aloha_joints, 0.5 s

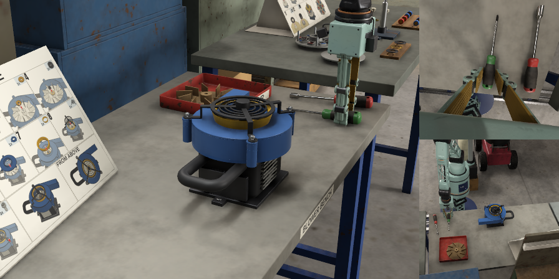R joints 44 37 133 1 10 -14, 430 -378 27, 0 0 -100, -51 -86 0, 38. Torso joints 104. Base. Camera 817 1106 603, -3 -92 -40, -100 3 0
[0.760, 0.651, 2.325, 0.016, 0.168, -0.245, 0.22, 0.104, 0.000, 0.000, 0.000]

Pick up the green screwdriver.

[0.760, 0.619, 2.323, 0.013, 0.202, -0.242, 0.00, 0.104, 0.000, 0.000, 0.000]
